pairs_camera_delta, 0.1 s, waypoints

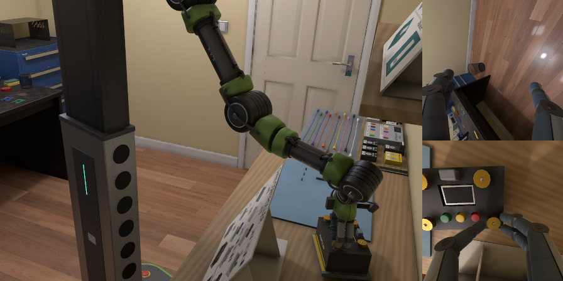R 340 270 1051, -3 91 40, -1 40 -91, 24, tips 0 -21 145, 12 21 147, -12 21 146. L -636 -128 1951, 3 40 92, -14 91 -39, 126, tips 0 75 145, 12 -74 147, -12 -74 147. Base. Camera 1620, 3 -91 -41

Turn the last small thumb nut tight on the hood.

R: position x=+0 y=+1 z=+2 rotation rx=+0.9 ry=-10.3 rz=-4.2 grip=-6 thumb thumb_x=+0 thumb_y=+3 thumb_z=+1 index index_x=+0 index_y=-4 index_z=+0 middle middle_x=+0 middle_y=-4 middle_z=+0 | L: position x=+0 y=+0 z=+1 rotation rx=-0.3 ry=+0.1 rz=+0.0 | base forward=+0 left=+0 turn_left=+0.0
